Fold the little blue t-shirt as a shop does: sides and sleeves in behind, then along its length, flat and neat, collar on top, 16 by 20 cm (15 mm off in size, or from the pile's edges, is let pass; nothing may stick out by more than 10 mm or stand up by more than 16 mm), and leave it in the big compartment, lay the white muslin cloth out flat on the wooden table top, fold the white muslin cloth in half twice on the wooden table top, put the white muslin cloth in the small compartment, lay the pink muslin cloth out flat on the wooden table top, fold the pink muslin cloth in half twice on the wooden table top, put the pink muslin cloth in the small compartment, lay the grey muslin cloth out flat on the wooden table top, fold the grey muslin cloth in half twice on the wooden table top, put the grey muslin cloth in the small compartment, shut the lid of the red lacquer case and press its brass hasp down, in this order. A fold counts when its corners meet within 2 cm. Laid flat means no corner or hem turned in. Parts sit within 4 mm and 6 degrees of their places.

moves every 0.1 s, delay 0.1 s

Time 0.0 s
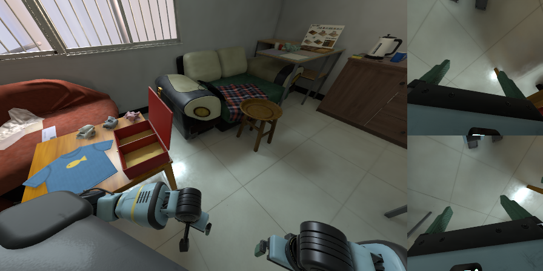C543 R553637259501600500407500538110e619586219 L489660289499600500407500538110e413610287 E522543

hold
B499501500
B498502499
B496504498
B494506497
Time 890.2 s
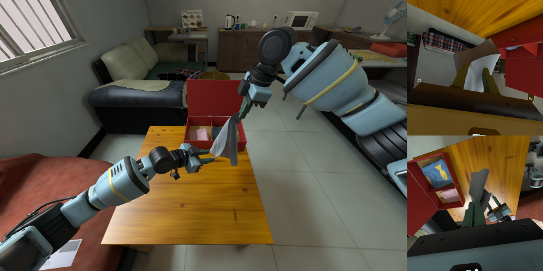C545 R534576346485598509499509400002e594549291 L506623338579545543454495589034e403602264 E500545

L489505491503498493500
L490506491503498493500
L489508491502498492500
L489509490502498492500
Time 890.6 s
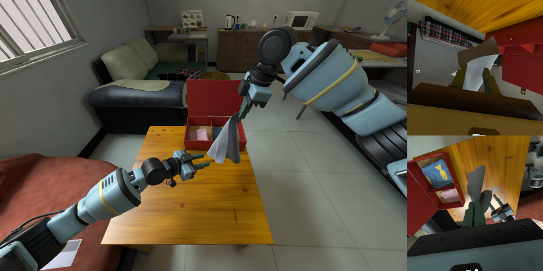C545 R534576346485598509499509400002e594549291 L501625334581534547451497587036e397605257 E500545

L490510490503498493500
L491510490503498493500
L493508493502499494500
L494506495501499497500
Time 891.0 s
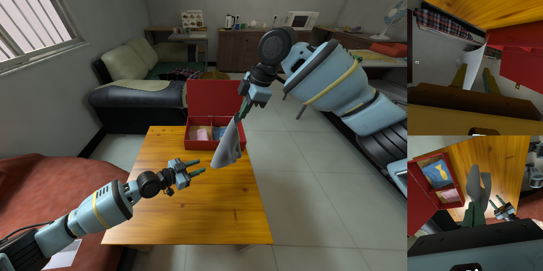C545 R534576346485598509499509400002e594549291 L497629330583523551448499585036e392602255 E500545

L496503498500499499500
hold
hold
hold
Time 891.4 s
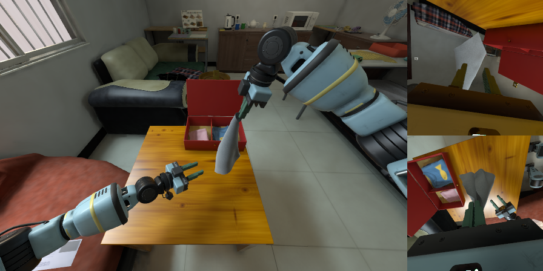C545 R534576346485598509499509400002e594549291 L496630329583521552447500585036e391602254 E500545

hold
hold
hold
hold
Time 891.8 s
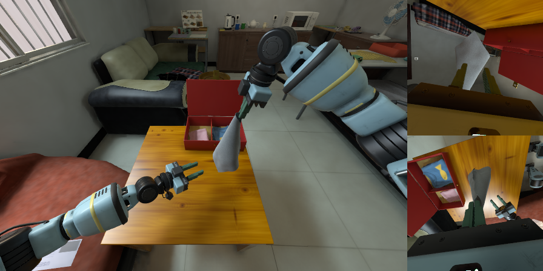C545 R534576346485598509499509400002e594549291 L496630329583521552447500585036e391602254 E500545

hold
hold
hold
hold
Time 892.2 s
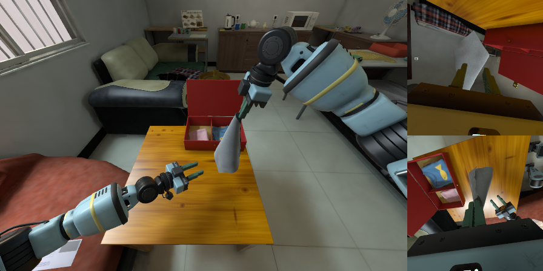C545 R534576346485598509499509400002e594549291 L496630329583521552447500585036e391602254 E500545

hold
hold
hold
hold
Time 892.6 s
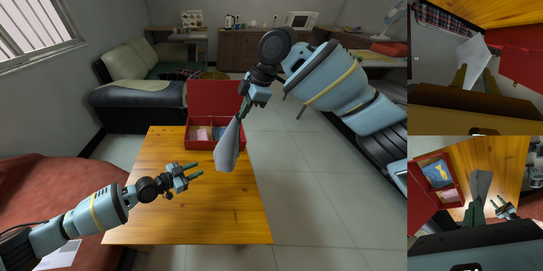C545 R534576346485598509499509400002e594549291 L496630329583521552447500585036e391602254 E500545

hold
hold
hold
hold
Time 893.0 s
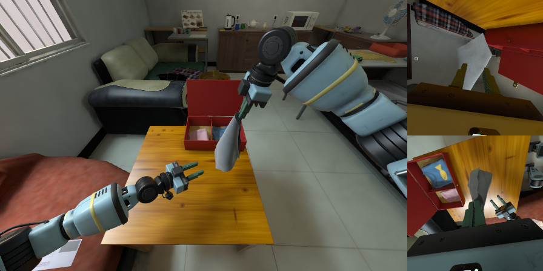C545 R534576346485598509499509400002e594549291 L496630329583521552447500585036e391602254 E500545

hold
hold
hold
hold
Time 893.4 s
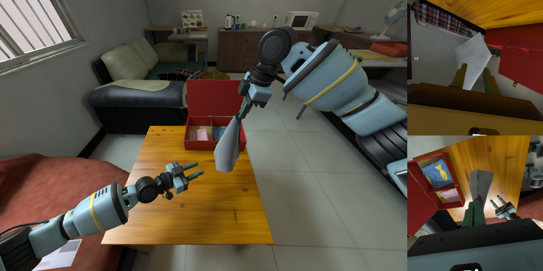C545 R534576346485598509499509400002e594549291 L496630329583521552447500585036e391602254 E500545

hold
hold
hold
hold
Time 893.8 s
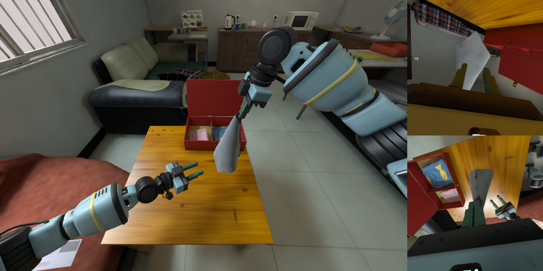C545 R534576346485598509499509400002e594549291 L496630329583521552447500585036e391602254 E500545

hold
hold
hold
hold
